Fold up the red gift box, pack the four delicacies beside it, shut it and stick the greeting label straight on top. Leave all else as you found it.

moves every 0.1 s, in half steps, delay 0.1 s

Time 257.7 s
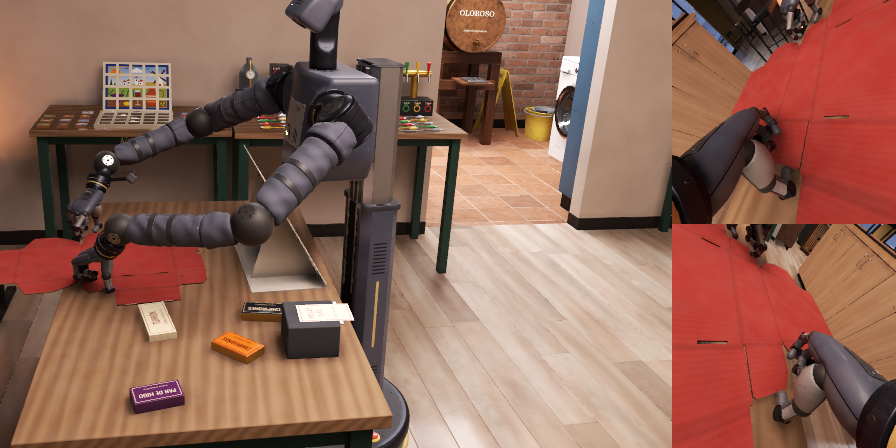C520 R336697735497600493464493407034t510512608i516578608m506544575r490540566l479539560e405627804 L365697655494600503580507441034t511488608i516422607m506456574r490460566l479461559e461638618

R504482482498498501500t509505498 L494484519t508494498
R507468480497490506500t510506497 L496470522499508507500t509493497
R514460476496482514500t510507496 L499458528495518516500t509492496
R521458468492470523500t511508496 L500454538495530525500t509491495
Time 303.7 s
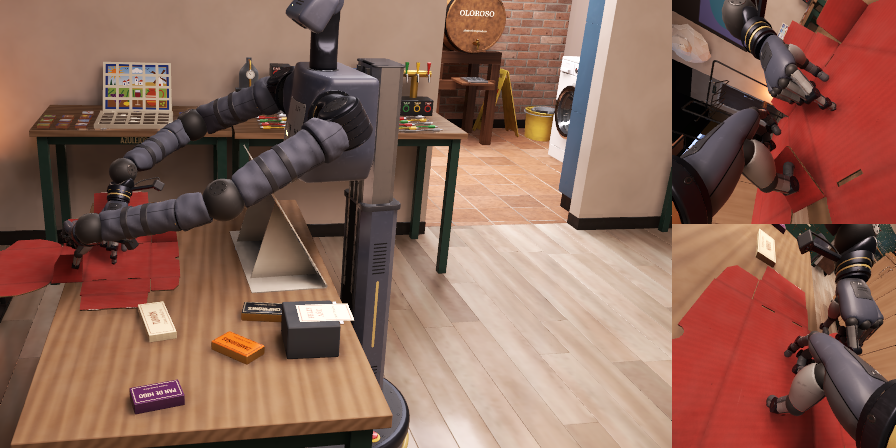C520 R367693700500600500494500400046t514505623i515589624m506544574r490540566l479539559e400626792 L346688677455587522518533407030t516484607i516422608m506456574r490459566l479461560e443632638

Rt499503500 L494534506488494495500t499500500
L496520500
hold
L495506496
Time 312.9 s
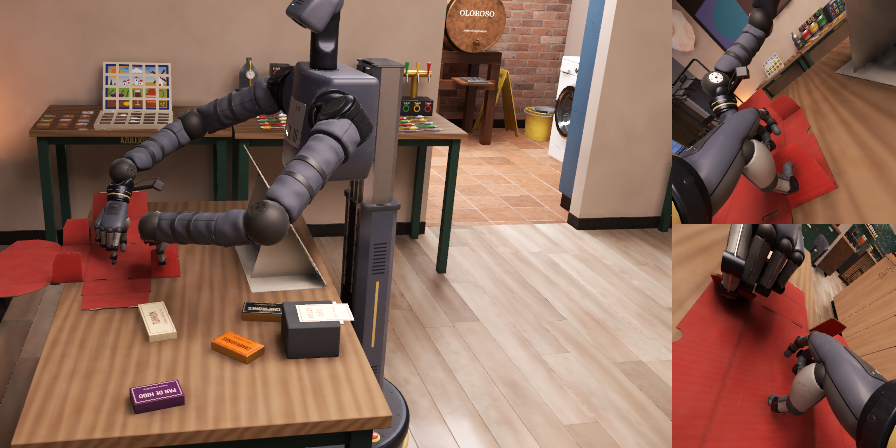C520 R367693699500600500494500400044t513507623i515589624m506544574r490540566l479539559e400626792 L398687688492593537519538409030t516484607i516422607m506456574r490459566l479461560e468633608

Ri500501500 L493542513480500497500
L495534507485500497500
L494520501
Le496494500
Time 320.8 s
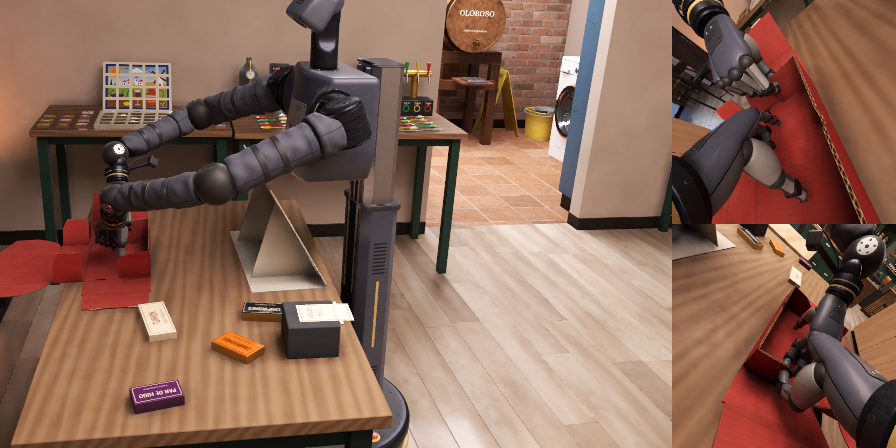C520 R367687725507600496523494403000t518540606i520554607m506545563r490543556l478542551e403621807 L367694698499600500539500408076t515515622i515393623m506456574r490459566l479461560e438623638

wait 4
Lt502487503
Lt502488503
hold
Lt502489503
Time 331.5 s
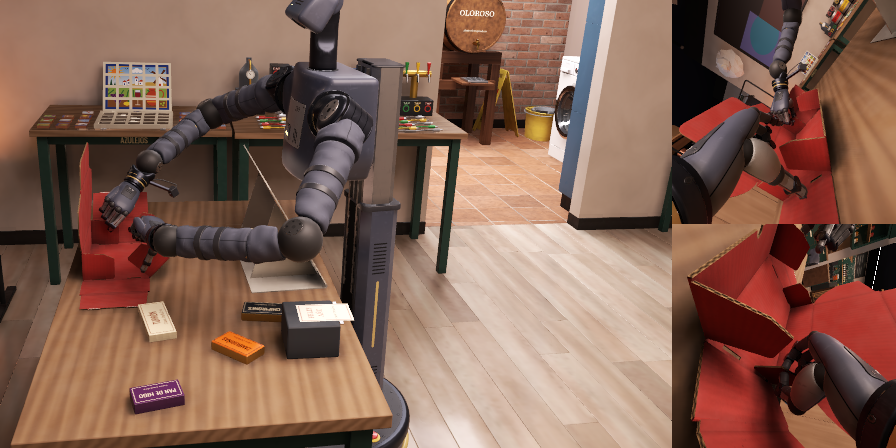C520 R354686722444583492506495400000t518537605i520552606m507545563r490543556l478542551e411622818 L390676670451575544516557419072t515512623i515394624m506456574r490459566l479461560e487639602

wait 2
Lt501499500i500499500
Lt519487503i502491496m500500510r500500502
Lt549459496i505479489m498483538r499498524l500502508
Lt559430478i508473483m497436550r495465552l495489533
Lt535413458i509475482m498401524r493412539l485451543
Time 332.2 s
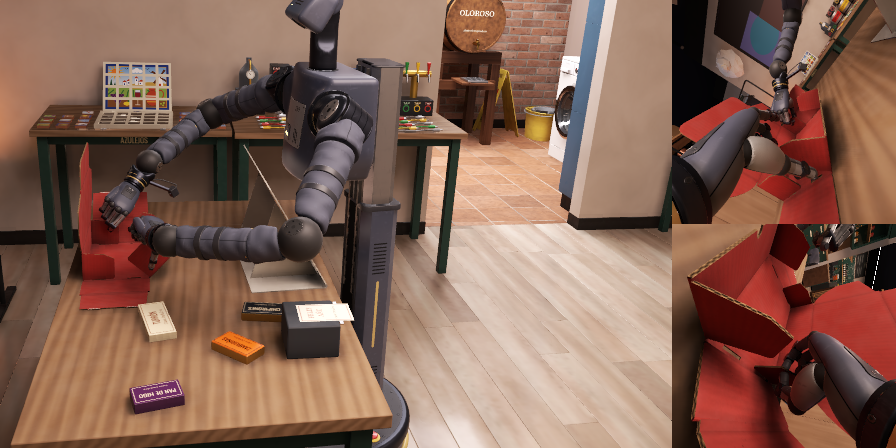C520 R354686722444583492506495400000t518537605i520552606m507545563r490543556l478542551e411622818 L390676670451575543516557419054t563476620i520375614m504439614r489457594l480462572e487639602

Lt493420455i507482483m500408489r494405510l481422520
Lr497435484l485430493
Lt481479488l494465485
Lt490494498m501495495r500491492l500491493
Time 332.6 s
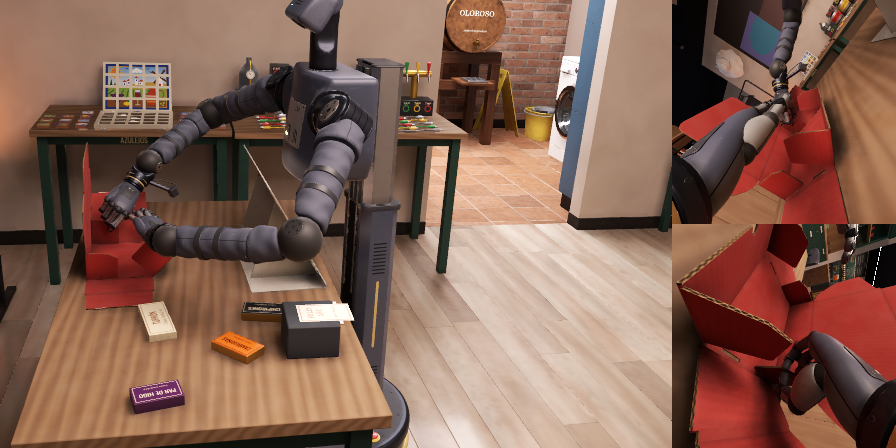C520 R354686722444583492506495400000t517538605i520552606m507545563r490543556l478542551e410622818 L390676670451575543516557419029t559398575i527360601m504348604r483362604l460382590e487639602

Li500497496r500494494l500495495
Lr500495495
hold
L498508501i500501500
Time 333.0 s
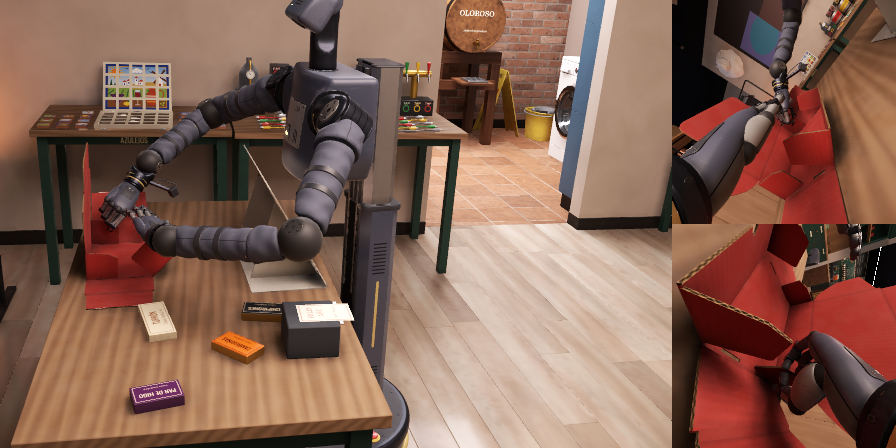C520 R354686722444583492506495400000t517538605i520552606m507545563r490543556l478542551e410622818 L390676670451575543516557419029t555396575i526359601m505346602r483356598l460378586e487639602

L504528507500496500500i500497496
L506546511499492498500
L501550506
L493544499
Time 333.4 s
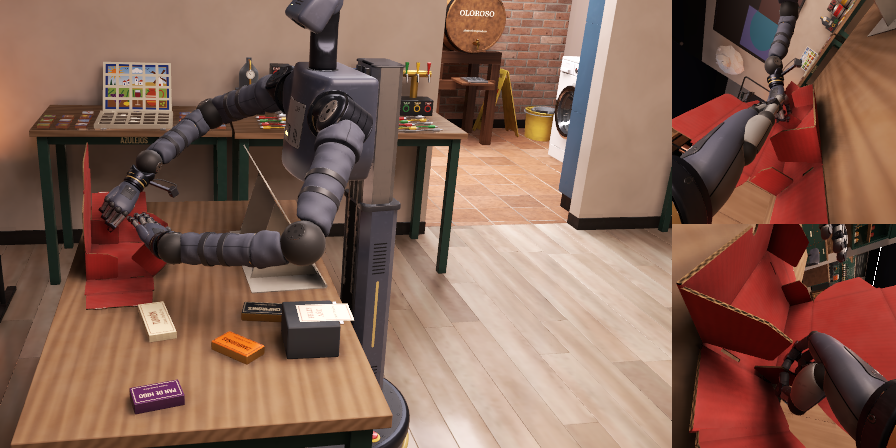C520 R354686722444583492506495400000t517538605i520552606m507545563r490543556l478542551e411622818 L391684672449576541519557420028t555396575i526359601m505346602r483356598l460378586e489643605

L486536499502500499500
L479530495503500494500i500501500e478506514
L468522492504500482500i501497496
L459518488506500474500
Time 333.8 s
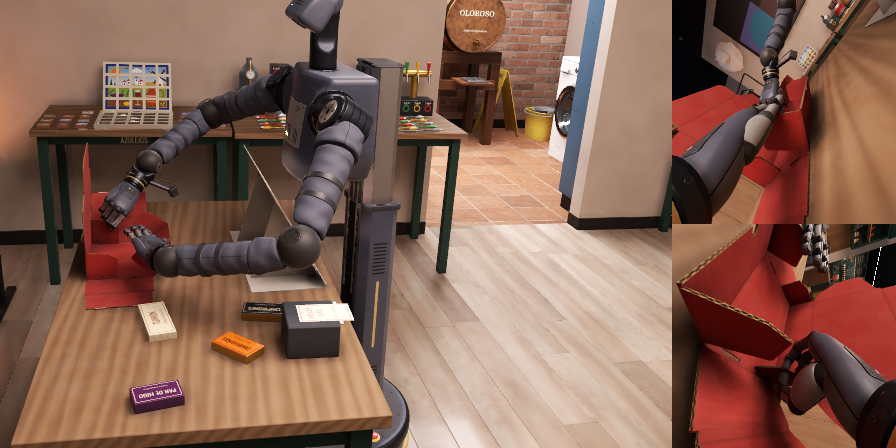C520 R354686722444583493506495400000t517538605i520552606m507545563r490543556l478542551e410622818 L387690671454578543522557421027t555396574i526361603m505346602r483356598l460378586e484645608

L456522490508500468500
L459528492507500467500
L469530494505500468500i500501500
L482530496506500469500i500497496
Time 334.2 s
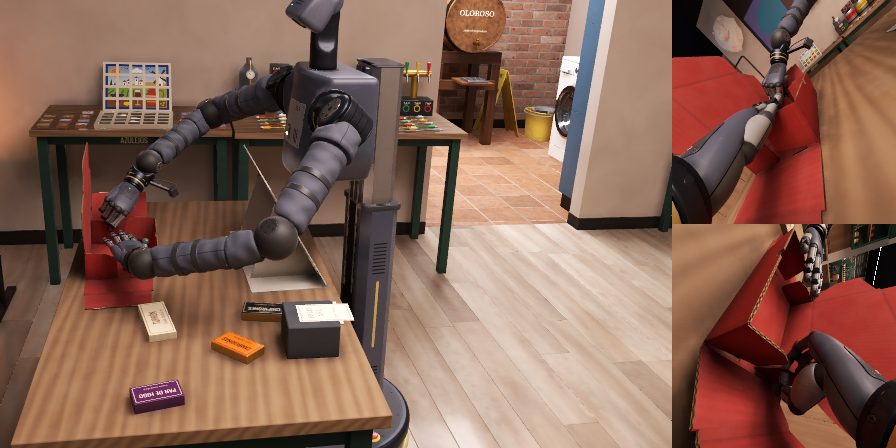C520 R354686722444583492506495400000t517538605i520552606m507545563r490543556l478542551e410622817 L380693669474583549536555425027t554395573i527360601m505346602r483356598l460378586e471642613

L496528500506500469500t502502502
L504526503505500475500
L503526501501500486500
L499528498t502502502i500501500
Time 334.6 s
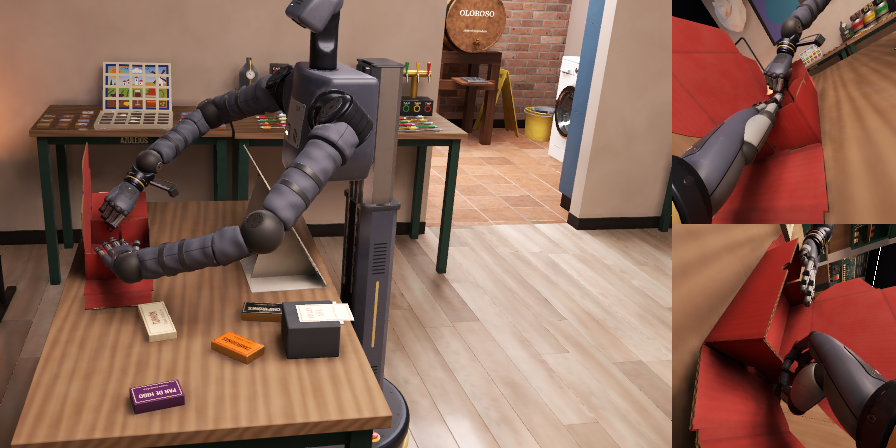C520 R354686722444583492506495400000t517538605i520552606m507545563r490543556l478542551e410622817 L380695670488584553544552427028t555395573i526359600m505346602r483355598l461376584e466641616

L499530498i500497496
Lt502502503
Ll498503503
hold
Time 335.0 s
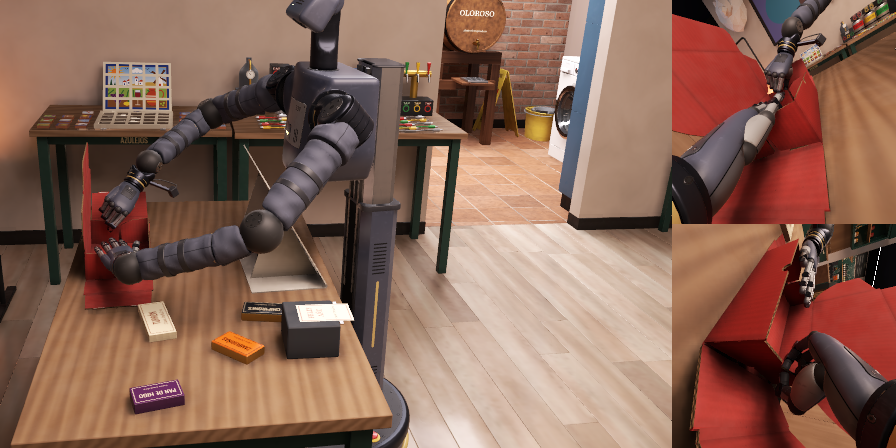C520 R354686722444582492506495400000t517538605i520552607m507545563r490543556l478542551e410622817 L380695669487584553544553427028t556395573i526359600m505346602r483356598l462376584e466642617

Lt502503504l497503504
Lt501503504i500501500l497503503
Rt503515491i503487491 Li501497496
R497518504t501505498i501496498 Lt501503504i501497496l497503503
R497516504t500499500i500501500 Lt502503504l497503503
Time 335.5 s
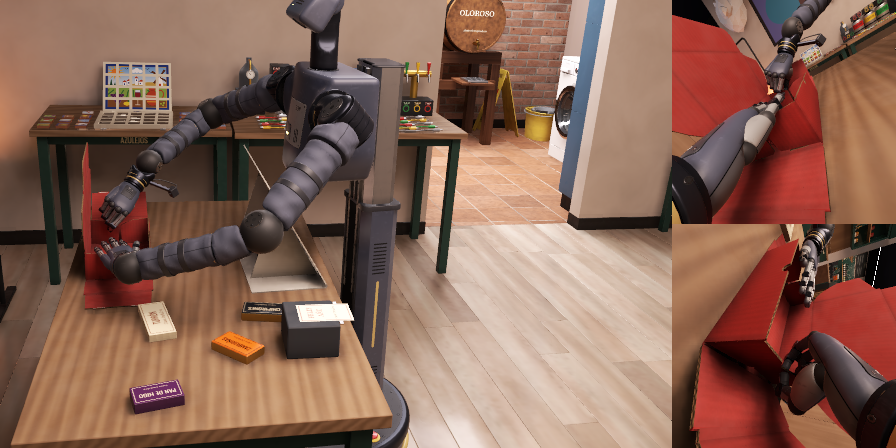C520 R354686722444583492506495400000t517538605i519552607m507545563r490543556l478542551e410622817 L380695669487584553544553427027t555395574i526360602m505346602r483356598l461377585e466642617

R497510504t500497500i500502500
R496496502t500495501i499503500 L504528498l497504504
R496474497t500495501i499505500m500500501 Lt501503504i500497496
R496454497t500489501i498514500m500499505r500498504l500500503 Lt501503503
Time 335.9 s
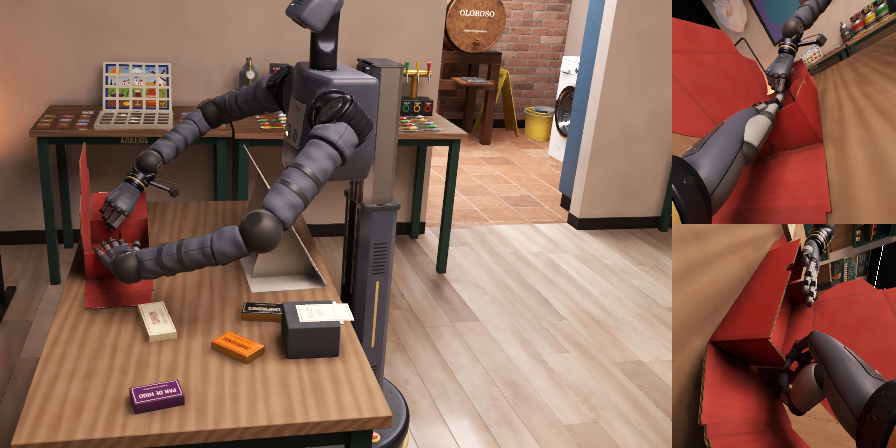C520 R354685723445583493505496400001t517534605i519555607m507545563r490543556l478542551e410621818 L379695670487584553544553427029t557397575i527360601m505346602r483355598l460377585e466642617

R497442499t500489501i498517501m500500506r500499504l500499504 Ll498503504
R497436506501500497500t499490501m500500506r500498507l501497506 Lt500502503
R499438528502500492500t500495500m500499505l500498503 Lt502503502
R499444553501498486500m500499504r500500503 Lt503502502l498504504
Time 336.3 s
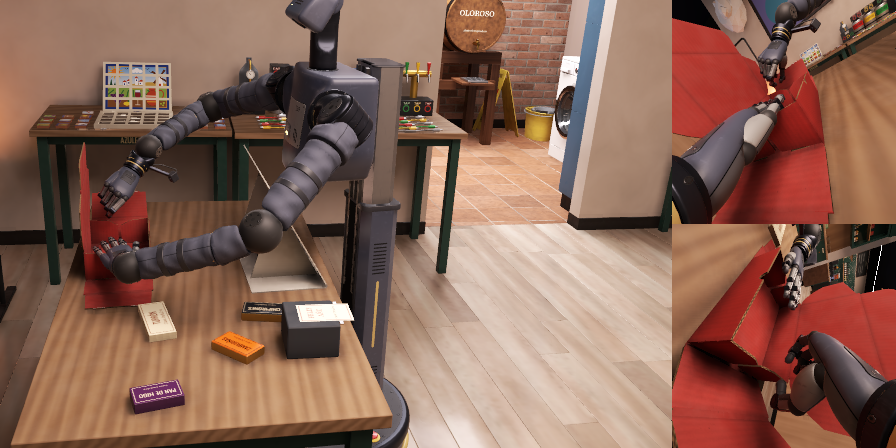C520 R355672724446584494505496400021t517522607i517571608m507545570r490541562l478540556e411614822 L379695670486584552543553427029t555397575i526359601m505346602r483355598l460375583e466642617

R499456582499496480500m500499503r500500502l500500502 Ll498504505
R498468606498494479500m500500502r500500502 Lt504502501
R497478617493492479500 Lt501501502l498504504
R498486619489488476500r500500501l501500501 Ll498504504
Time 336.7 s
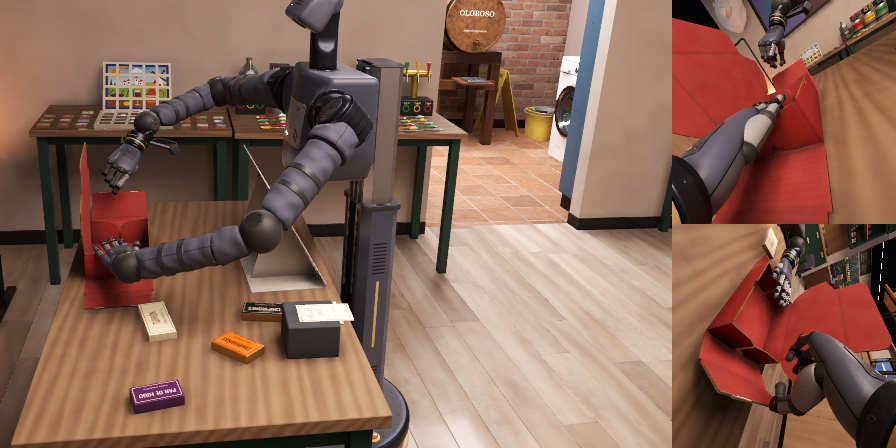C520 R356663744458590491508494401022t517521606i517572608m507544574r490541565l478540558e420604835 L379695670486584552543553427029t556397575i526359601m505346602r483355598l460375583e466642617

R505490620486480474500r500500501
R512490607483478477500 Lt501502502l498505504
R508494561488486486500l500499501 Lt500502503
R501502518 Ll498505505
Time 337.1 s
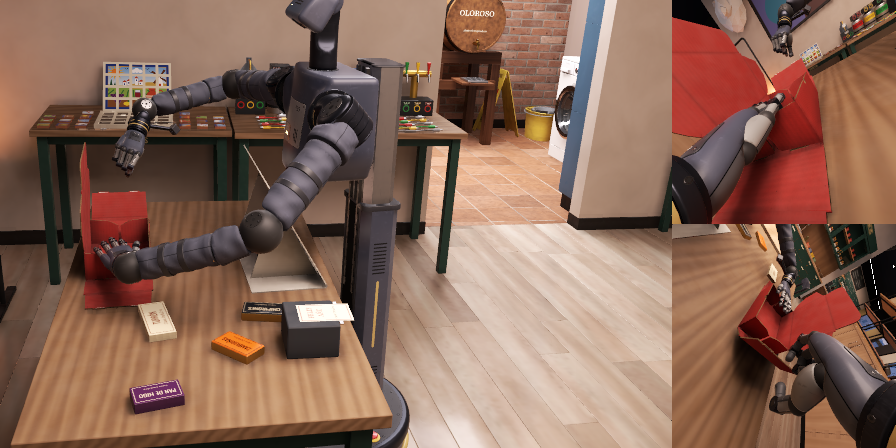C520 R359659767474594476519481404022t517521606i517572608m507544574r490541566l479540559e428602841 L379695670486584552544552427028t556396574i526359601m505346602r483356598l460378585e466642617

Li500501500l498503503
Li500497496l499502503
hold
Ll499503504
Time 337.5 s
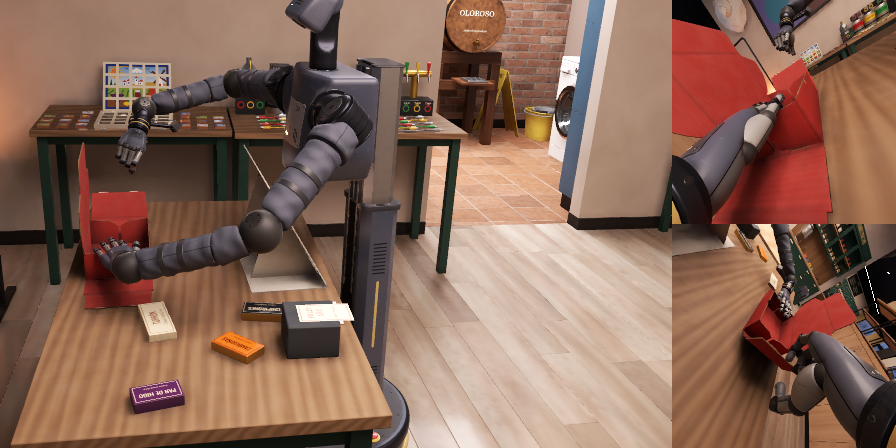C520 R359660768476594475520480404022t517521606i517572608m507544574r490540566l479539560e428602841 L379695670486584552544553427028t556396574i526361602m505346602r483355598l459378585e466642617

R494504497 Ll499504505
R493504495
Li500501500
Li501497496l498504504
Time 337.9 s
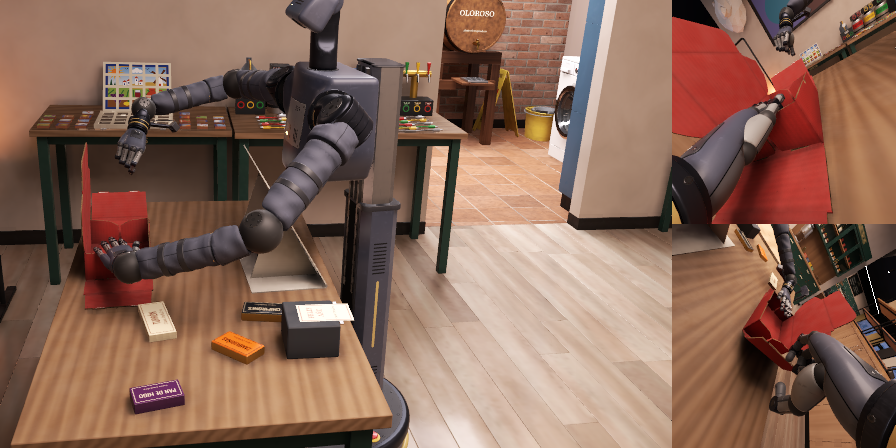C520 R359660768476594476520480404022t517521606i517572608m507544574r490540566l479539560e428602841 L379695670486584552543553427029t555396575i526359601m505346602r483355598l460377585e466642617

Ll498505505
Ll498504504
hold
Rt500500501i500501502m500500501 Li500501500
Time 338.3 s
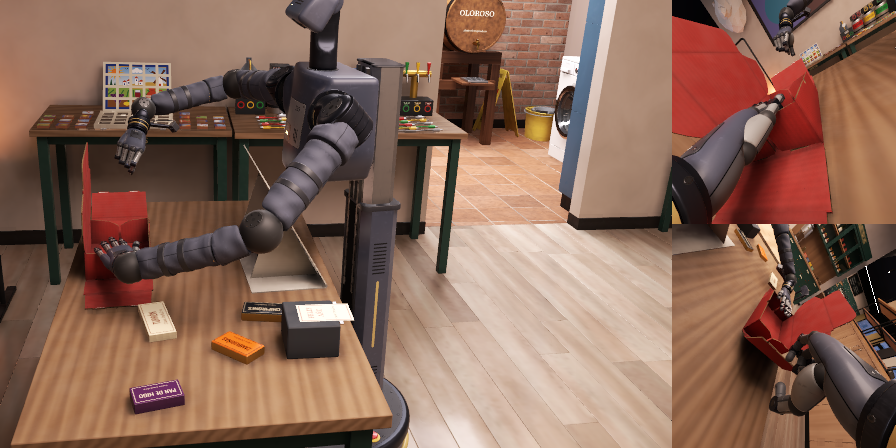C520 R359660768476594476520480404022t517521606i517572608m507544574r490540566l479539560e428602841 L379695670486584552543553427029t555396575i527359600m505346602r483356598l461378586e466642617

Rt500496508i500507510m499500510 Li500497496
Rt502485516i501519516m498511532 Ll498503503
Rt500474516i502525514m499540547
Rt499473509i506521507m500553540
